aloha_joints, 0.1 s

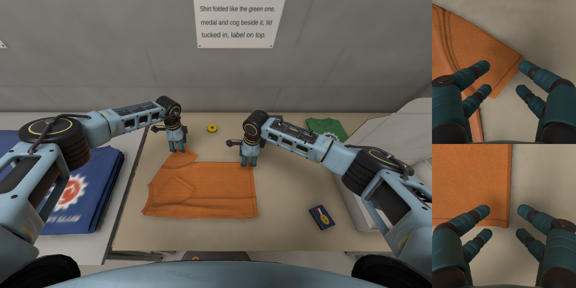R joints 56 29 -77 82 61 -82 51, 490 -129 51, -1 0 -100, 100 0 -1, 33, tips 19 -25 131, 19 25 131, -19 25 131, -19 -25 131. L joints 74 23 -101 60 -94 68 39, 559 162 53, 0 -1 -100, 100 0 0, 35, tips 19 26 131, 19 -25 131, -19 -26 132, -19 25 131. Torso joints 781. Base. Head 0 54. Camera 128 0 670, 58 0 -82, 0 -100 0
[1.295, 0.407, -1.765, 1.051, -1.643, 1.180, 0.681, 0.31, 0.019, 0.026, 0.131, 0.019, -0.025, 0.131, -0.019, -0.026, 0.132, -0.019, 0.025, 0.131, 0.970, 0.511, -1.339, 1.432, 1.068, -1.425, 0.895, 0.30, 0.019, -0.025, 0.131, 0.019, 0.025, 0.131, -0.019, 0.025, 0.131, -0.019, -0.025, 0.131, 0.781, 0.000, 0.000, 0.000, 0.000, 0.949]

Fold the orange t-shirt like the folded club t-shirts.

[1.292, 0.402, -1.766, 1.042, -1.647, 1.174, 0.680, 0.31, 0.019, 0.026, 0.131, 0.019, -0.025, 0.131, -0.019, -0.025, 0.132, -0.019, 0.026, 0.132, 0.970, 0.509, -1.339, 1.426, 1.067, -1.423, 0.893, 0.30, 0.019, -0.025, 0.131, 0.019, 0.025, 0.131, -0.019, 0.025, 0.131, -0.019, -0.025, 0.131, 0.781, 0.000, 0.000, 0.000, 0.000, 0.949]
